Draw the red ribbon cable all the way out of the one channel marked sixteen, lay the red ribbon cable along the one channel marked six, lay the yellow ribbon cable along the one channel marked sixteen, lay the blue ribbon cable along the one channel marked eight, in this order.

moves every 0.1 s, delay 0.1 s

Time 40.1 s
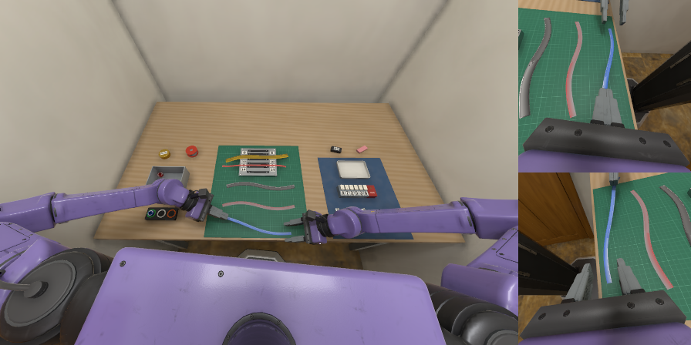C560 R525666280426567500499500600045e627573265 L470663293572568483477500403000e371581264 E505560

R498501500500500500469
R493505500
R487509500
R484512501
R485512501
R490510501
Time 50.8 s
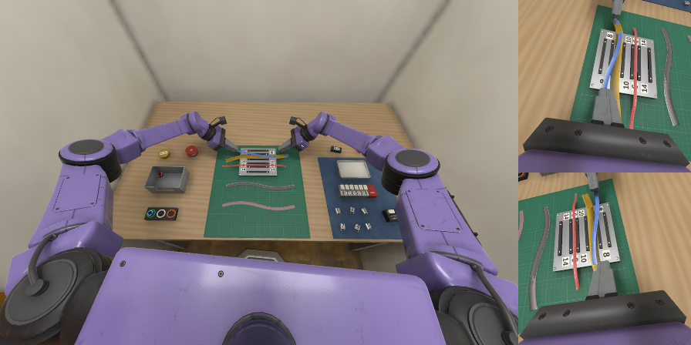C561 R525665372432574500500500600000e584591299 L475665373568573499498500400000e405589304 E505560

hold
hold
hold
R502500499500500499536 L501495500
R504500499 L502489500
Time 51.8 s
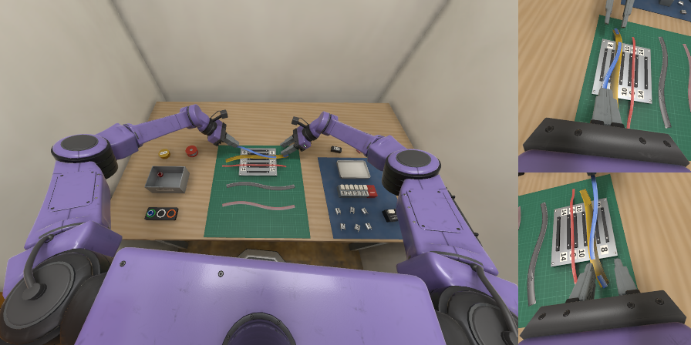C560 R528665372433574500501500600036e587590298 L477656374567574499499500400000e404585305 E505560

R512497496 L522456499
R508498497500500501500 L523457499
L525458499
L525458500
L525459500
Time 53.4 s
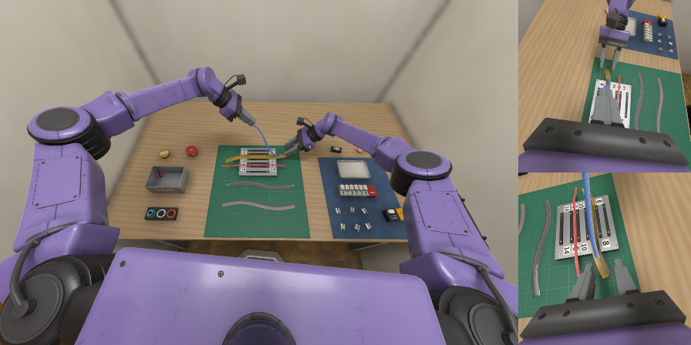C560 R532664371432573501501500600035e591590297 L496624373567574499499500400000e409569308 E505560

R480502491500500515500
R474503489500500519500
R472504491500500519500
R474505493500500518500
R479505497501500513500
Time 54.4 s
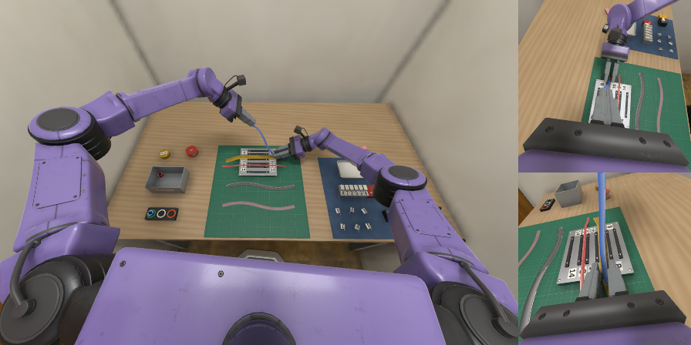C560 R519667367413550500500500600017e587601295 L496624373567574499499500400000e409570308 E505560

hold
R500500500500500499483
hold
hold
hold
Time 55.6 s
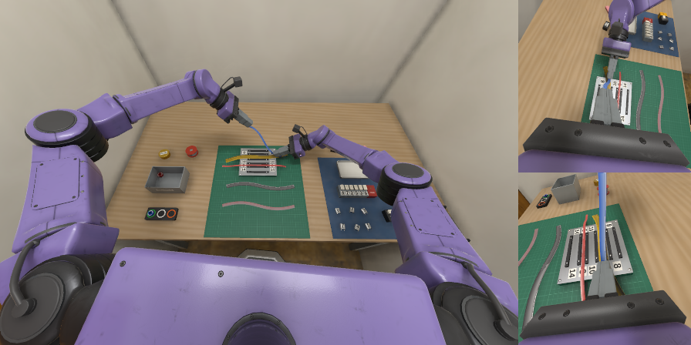C560 R519666367418557501501500600000e589597295 L491627373567574499499500400000e405571306 E505560

R507495506500500483500 L473531500
R507497507500500483500 L476536500
R507499508500500482500 L479541500
R507501508500500482500 L483545499
R508503508500500482500 L487549499
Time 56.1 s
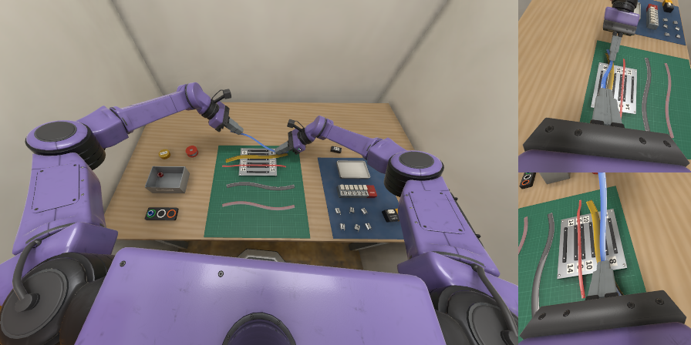C560 R521664369432574501501500600000e587589298 L481640374567574499499500400000e402578304 E505560

R508504508500500483500 L490552500
R506505507500500484500 L494551500
R505506506500500486500 L497546500
R504505505500500489500 L499537500
R503504503500500492500 L500527499
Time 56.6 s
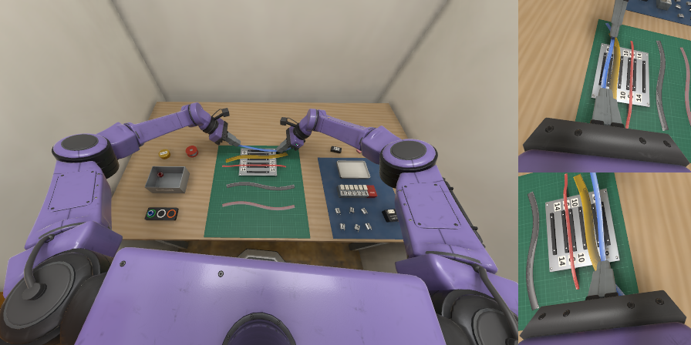C560 R524666372450587500501500600000e580584301 L478659374567574499499499400000e406587305 E505560

R502502502 L500516499
hold
hold
hold
hold
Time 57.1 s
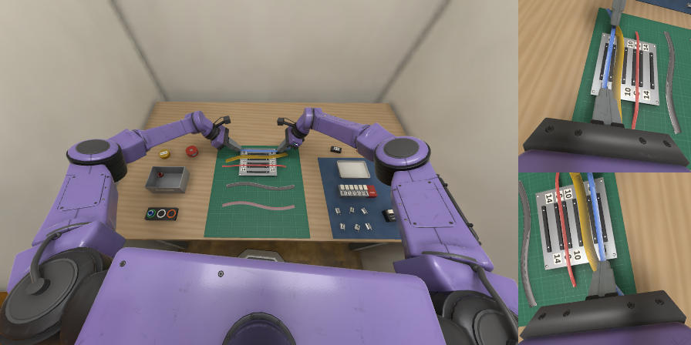C560 R525667373454589501501500600000e579584302 L478664373567574499499500400000e406590305 E505560

R496503500500500499500 L497504500
R494507500500500498500 L494509500
R492510500500500497500 L493513500
R494511500500500497500 L494515500
R496509500 L496513501
R498508500500500498513 L498510500500500500513
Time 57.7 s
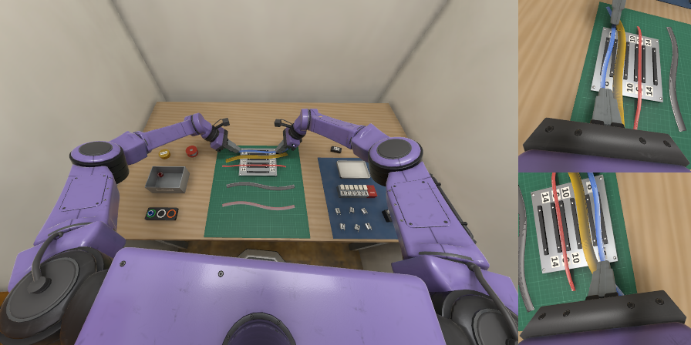C560 R523670373457590500501500600000e575586302 L476668373567574499499500400000e407592305 E505560

L500506500
L500503500
hold
hold
hold
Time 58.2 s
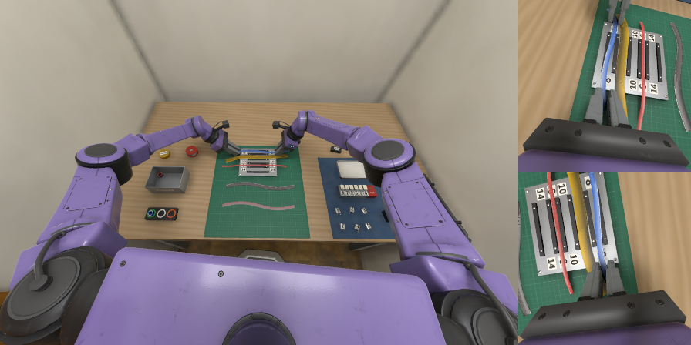C560 R522671373458591500501500600013e574586302 L476670374567574499499500400013e408593305 E505560

R501500499 L500501499
R501500499500499501487 L500502499501501500487
L500502499
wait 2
R501499500
R501496500 L500496499e498494500
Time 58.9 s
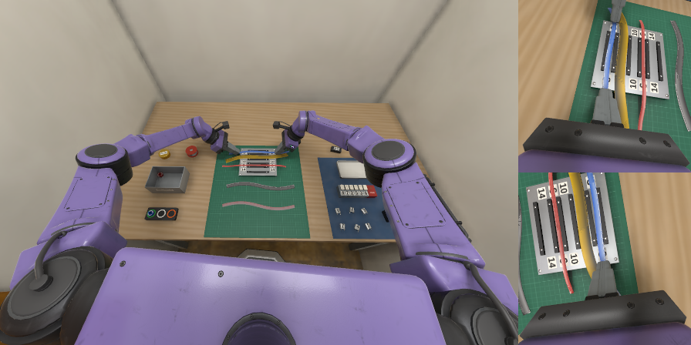C560 R522671373457590500500500600000e574587302 L476671373567574499498501400000e408593305 E505560

R501494500 L499493499
R502494499 L498493500
R502497499 L498495500
R502501499 L498500500
R501504500 L498503500
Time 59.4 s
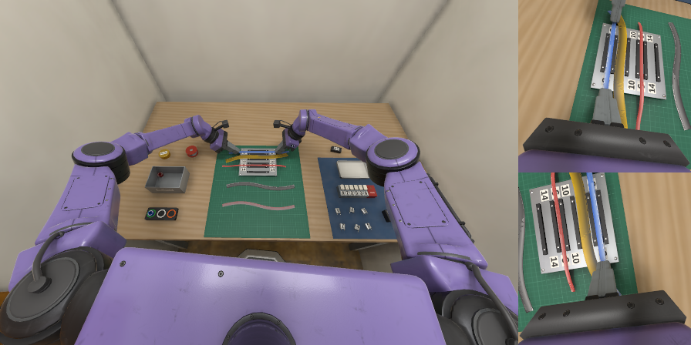C560 R523670373457590500500500600000e575585302 L476669373567574499498501400000e407591305 E505560

R501505500 L498506500
R501505501 L499506500
L499505500
hold
hold
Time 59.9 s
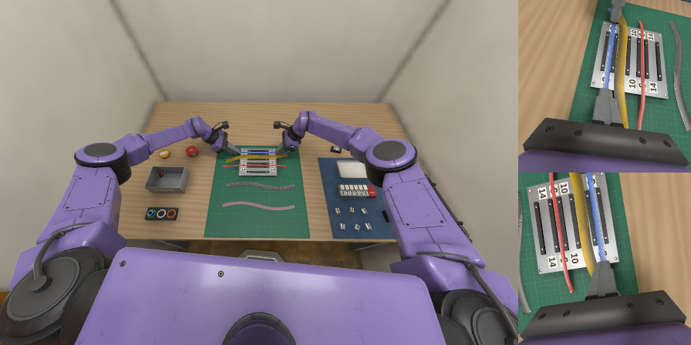C560 R523671373457590500500500600000e575587302 L476671373568574499498500400000e408593305 E505560

hold
R502500500500500499514 L499501500500500501514
hold
L499500500
hold
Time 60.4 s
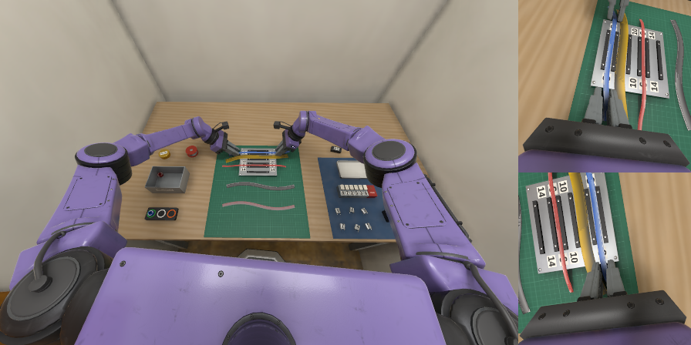C560 R523671373458591500500500600014e575587302 L476671373567574499499500400014e408592305 E505560

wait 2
R500497500 L500497500
R501493501 L499493499
R502486501 L498486499
R504479500500500501500 L496479498
R504473498500500503500e516481499 L495474498
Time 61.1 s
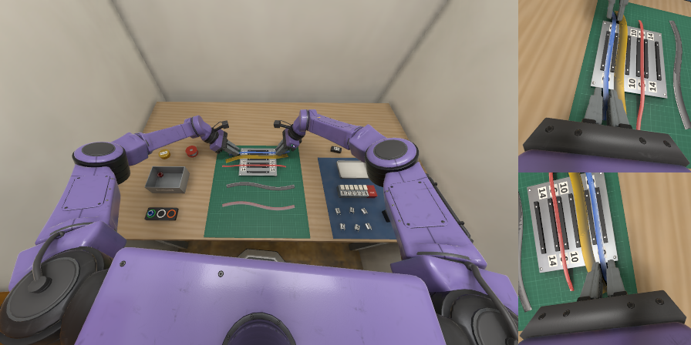C560 R523669373458591500500500600014e576584302 L475669373567574499499500400014e406590305 E505560

R506470496501500506540e523478497 L494470497500500499540
R510465491500500509540e534479492 L491466492500500499540
R514461485500501512540e545479487 L487462487500500499540
R520458477500501515540 L482459479499500499540
R524458469500500516500 L479458472
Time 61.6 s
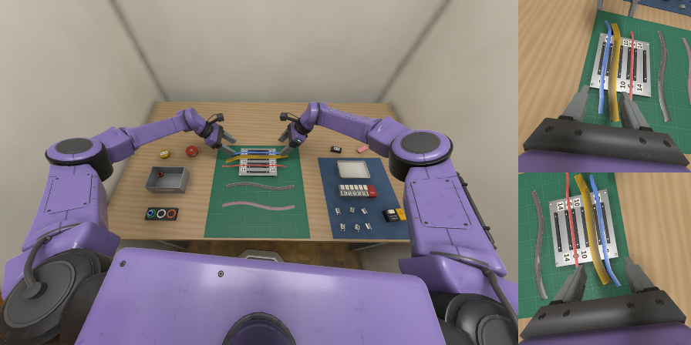C561 R527656370449586501501500600089e590576298 L472656370567574500499501400082e397583300 E505560

R525462466500500516500 L478463469499500499500
R522468468500500515500 L480469469
R518477473500500512500 L484478474
R513485480500499509500 L488485481
R508491488 L493491489
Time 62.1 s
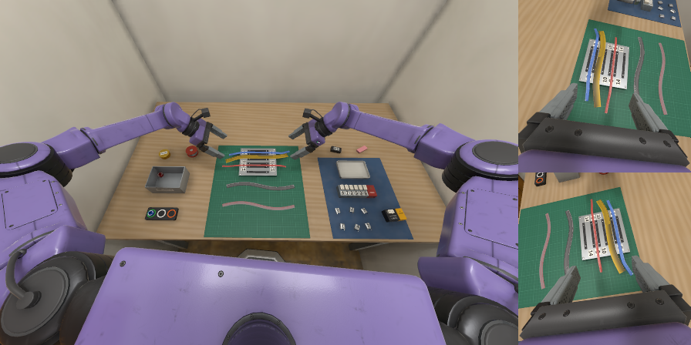C560 R536644359434575502502499600094e609573287 L464643360568573500499500400094e385577291 E505560

hold
L499498498500500499500
hold
hold
hold
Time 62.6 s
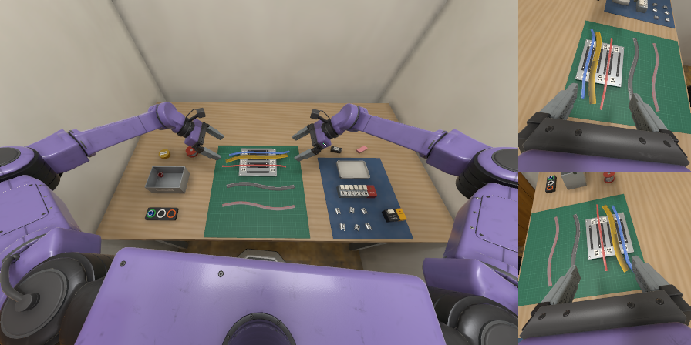C560 R537642356431573501501499600094e611573286 L463642358569573499499500400094e384576289 E505560

hold
hold
hold
hold
hold
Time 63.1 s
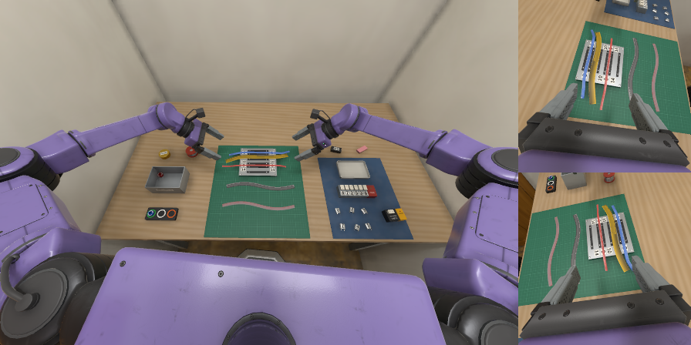C560 R537642356431573501501499600094e611573286 L463642358569573499499500400094e384576289 E505560

hold
hold
hold
hold
hold
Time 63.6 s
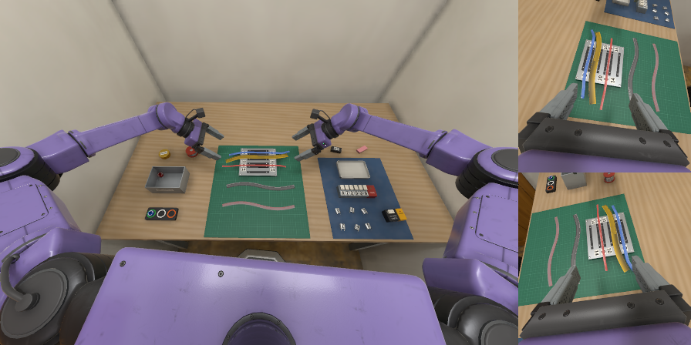C560 R537642356431573501501499600094e611573286 L463642358569573499499500400094e384576289 E505560

done
